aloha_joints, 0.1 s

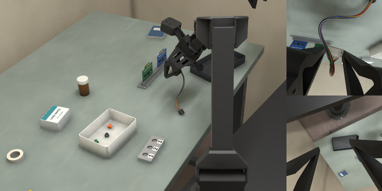R joints 50 8 81 2 91 51, 314 -159 249, -3 2 -100, 3 100 1, 66. L joints 54 24 96 -44 50 83, 438 132 99, 60 7 -80, -6 100 5, 33. Camera -247 1042 827, 54 -61 -58, -77 -63 -5
[0.942, 0.417, 1.670, -0.762, 0.867, 1.441, 0.51, 0.870, 0.146, 1.411, 0.032, 1.592, 0.897, 1.00]

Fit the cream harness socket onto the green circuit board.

[0.961, 0.463, 1.643, -0.952, 0.862, 1.612, 0.43, 0.870, 0.146, 1.411, 0.032, 1.592, 0.897, 1.00]
